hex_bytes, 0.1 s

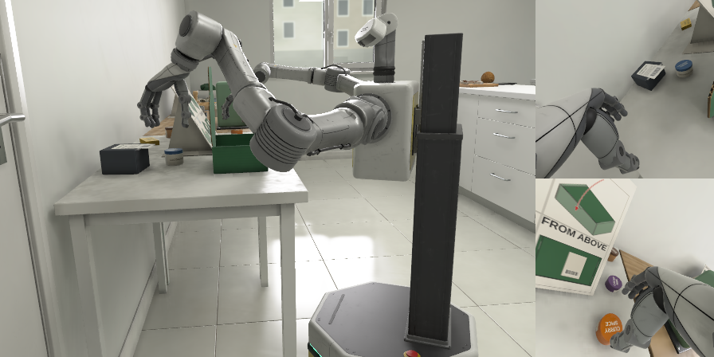R -158 213 2029, -12 99 5, -90 -13 41, 76, tips 11 5 134, 25 97 136, 6 97 135, -11 98 131. L -246 120 1112, 0 100 0, 93 0 -37, 75, tips 11 -5 134, 25 -96 135, 6 -97 135, -11 -97 131. Base. Camera 1096, -1 24 97, 100 3 0

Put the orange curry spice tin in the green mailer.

7F27C18C580080080044D8008008008008008008008008008007E8800800800800800800800472800800800800800800800800800800800800800800800
